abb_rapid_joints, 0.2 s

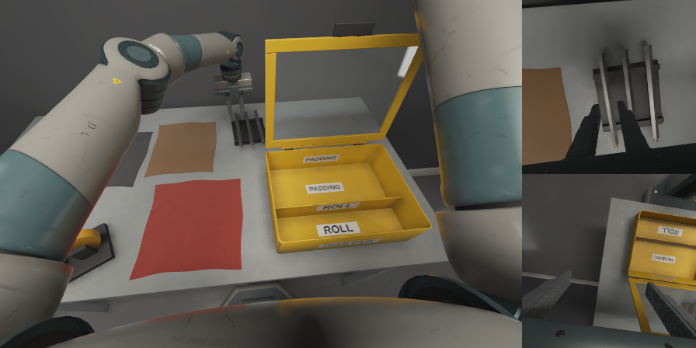R joints 112 0 66 84 69 114 87, 482 -572 1321, 0 0 -100, 0 100 0, 128. L joints 93 -4 -122 34 -61 75 38, 792 23 931, 0 0 -100, 8 -100 0, 30. Torso joints 746. Base. Head -6 54. Camera 129 -9 1460, 58 -6 -82, -10 -100 0
T_ROB_R: MoveAbsJ [112.0,-0.3,66.2,84.4,68.6,114.4,86.6], vmax, fine, tool0;
T_ROB_R: g_MoveTo 128.0;
T_ROB_L: MoveAbsJ [92.9,-4.0,-122.1,34.3,-61.0,74.6,37.8], vmax, fine, tool0;
T_ROB_L: g_MoveTo 30.0;
Set_torso [745.7];
Set_base [0.0,0.0,0.0];
Set_head [-5.7,54.4];

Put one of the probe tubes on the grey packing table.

T_ROB_L: MoveAbsJ [89.4,-5.4,-122.4,30.2,-61.6,73.5,36.5], vmax, fine, tool0;
